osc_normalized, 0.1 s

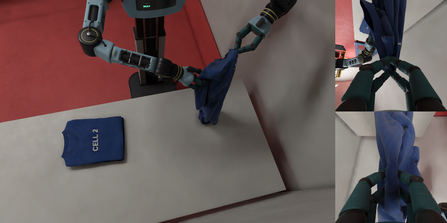R 535 134 462, 19 84 -50, -98 13 -14, 0, tips 19 -8 132, 19 7 133, -19 8 132, -19 -5 132. L 516 249 648, 42 -70 -57, 86 51 0, 0, tips 19 3 131, 19 -6 132, -19 -9 133, -19 5 133. Base. Camera 989 -186 1362, -36 13 -93, 22 97 5

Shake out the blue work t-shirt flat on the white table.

[-0.006, -0.030, 0.094, 0.003, 0.032, -0.057, 1.00, 0.000, 0.000, 0.000, 0.000, 0.000, 0.000, 0.000, 0.000, 0.000, 0.000, 0.000, 0.000, 0.001, 0.010, 0.025, 0.001, 0.003, 0.005, 1.00, 0.000, 0.000, 0.000, 0.000, 0.000, 0.000, 0.000, 0.000, 0.000, 0.000, 0.000, 0.000, 0.000, 0.000, 0.000]
